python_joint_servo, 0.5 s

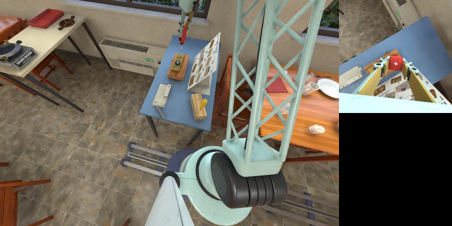R joints -8 44 82 9 45 -38, 965 167 286, 16 14 -98, 64 -77 0, 41. Torso joints 235. Base. Camera 41 214 792, 43 3 -90, 6 -100 0
arm.servo_j([-0.136, 0.760, 1.431, 0.163, 0.778, -0.668])
arm.gripper.move(0.041)
torso.move(0.235)
base.move(0.000, 0.000, 0.000)

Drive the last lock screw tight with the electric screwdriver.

arm.servo_j([-0.137, 0.770, 1.437, 0.164, 0.760, -0.671])
arm.gripper.move(0.031)
